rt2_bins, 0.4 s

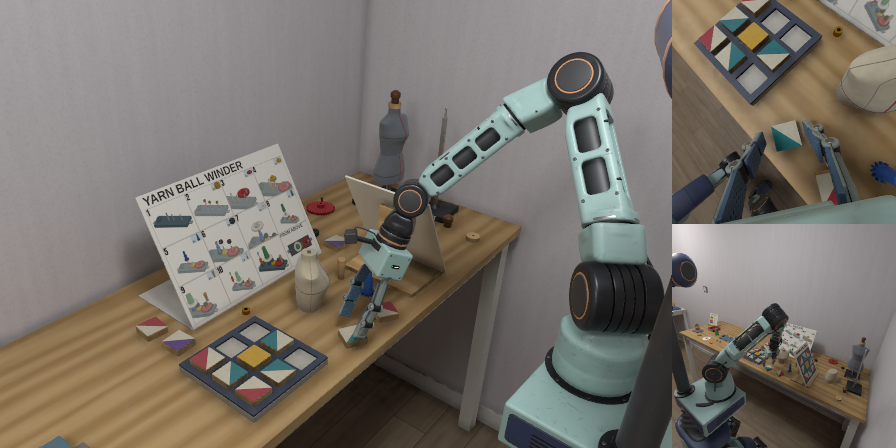R 482 62 57, 18 34 -92, 89 -45 1, 66. Base. Camera -165 867 832, 58 -66 -48, -74 -67 3

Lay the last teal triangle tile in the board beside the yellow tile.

0 128 128 126 128 128 128 146 128 128 128
